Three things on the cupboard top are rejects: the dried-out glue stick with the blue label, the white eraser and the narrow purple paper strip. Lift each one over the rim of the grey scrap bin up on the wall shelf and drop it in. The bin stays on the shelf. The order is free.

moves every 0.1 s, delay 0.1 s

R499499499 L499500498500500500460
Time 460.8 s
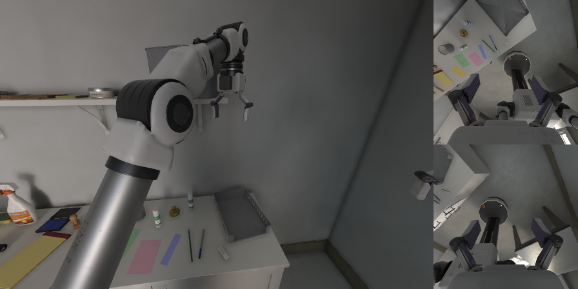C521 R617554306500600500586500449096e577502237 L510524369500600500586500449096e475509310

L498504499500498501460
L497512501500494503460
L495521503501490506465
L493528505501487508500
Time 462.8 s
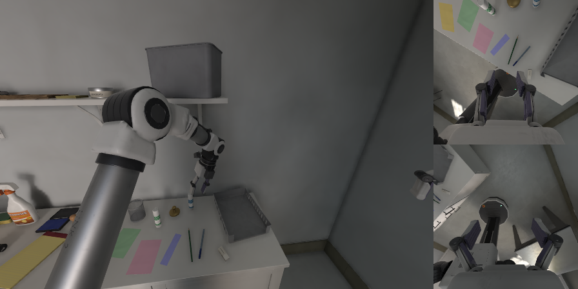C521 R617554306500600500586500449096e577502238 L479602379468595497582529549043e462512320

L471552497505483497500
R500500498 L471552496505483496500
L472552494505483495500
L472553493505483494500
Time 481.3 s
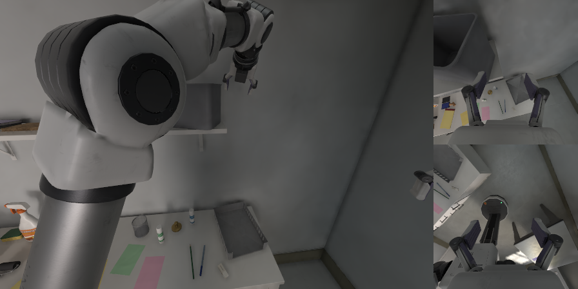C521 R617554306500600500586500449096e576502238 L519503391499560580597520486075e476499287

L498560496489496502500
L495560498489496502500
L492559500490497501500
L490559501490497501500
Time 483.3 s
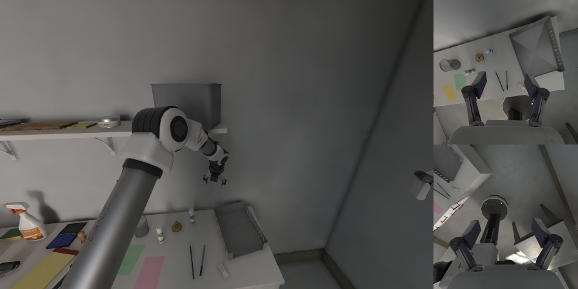C521 R617554306500600500586500449096e576502237 L494618407491593534598515486075e467523329

L471545520496497496500
L470545520496497496500
L470544521497496496500
L469544521498496497500
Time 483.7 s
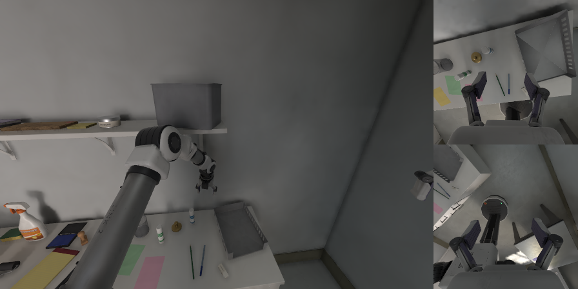C521 R617554306500600500586500449096e577502237 L483637415495596527599508488075e459537342

L470544520499496497500
L470544520500496497500
L471544519501496497500
L473544518501496498500
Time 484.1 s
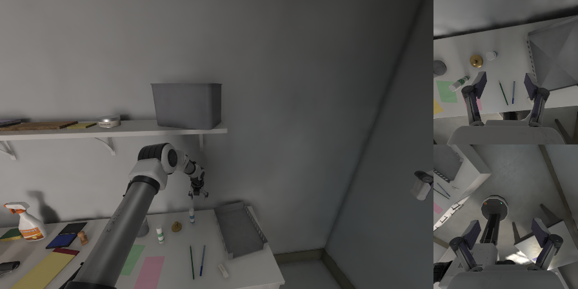C521 R617554306500600500586500449096e577502237 L472653422498597524600504493075e453553350

L477541515502497498500
L481537512502498498500
L487528508502498499500
L491520504
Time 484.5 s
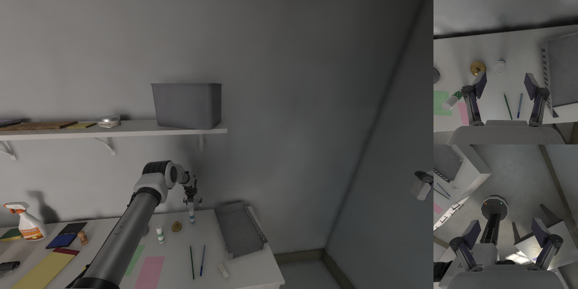C521 R617554306500600500586500449096e577502237 L460673430500597524600500498075e451571355

L497509501502499500500
L499502499
hold
hold
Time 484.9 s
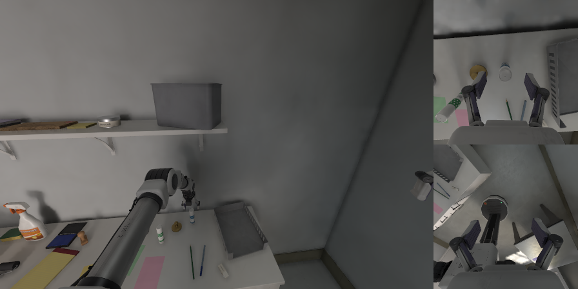C521 R617554306500600500586500449096e577502237 L458679432500597526600500500075e450576356

hold
hold
hold
L501498499
hold
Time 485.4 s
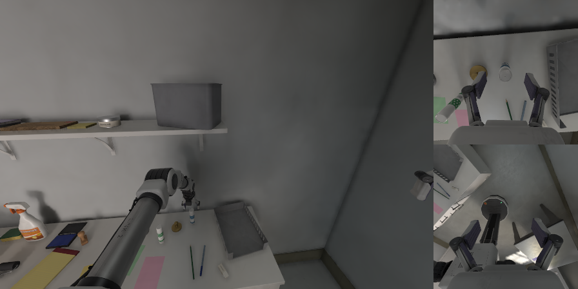C521 R617554306500600500586500449096e577502237 L458679432500597526600500500075e450576356

L501498499
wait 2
L500498498
L500502498
L500509497
